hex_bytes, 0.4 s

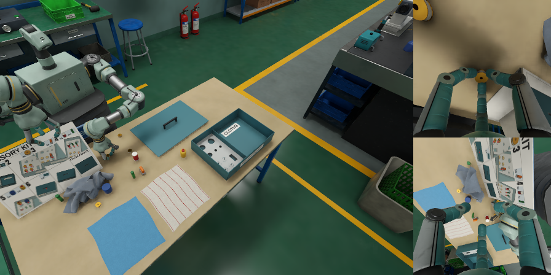R -606 682 545, 0 100 0, 11 0 99, 50, tips 0 -33 147, 29 17 147, -29 17 147. L -525 1048 710, -2 100 -2, 24 -2 -97, 20, tips 0 16 146, 17 -10 146, -15 -9 146. Base. Camera 1062, 4 77 64, 100 -5 0

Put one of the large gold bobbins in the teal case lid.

800800800800800800A5B8008008008008008008008008008177F379F800800800F6880080080080C7FC805800800800800800800
